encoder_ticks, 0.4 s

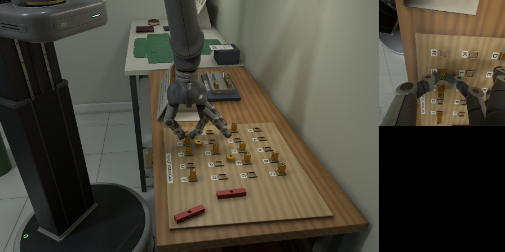R joints -4 52 5 119 -24 12 -7, 485 65 869, 0 0 -100, 84 54 0, 9, tips 0 -16 176, 30 118 162, 0 16 178, -30 119 162. Torso joints 935. Base. Camera 842 -622 1372, -38 76 -53, 89 45 0
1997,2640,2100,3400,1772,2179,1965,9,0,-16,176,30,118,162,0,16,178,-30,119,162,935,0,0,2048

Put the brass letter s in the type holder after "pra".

2003,2577,2125,3415,1770,2239,1949,0,0,-5,171,30,106,170,0,-2,170,-30,106,171,935,0,0,2048
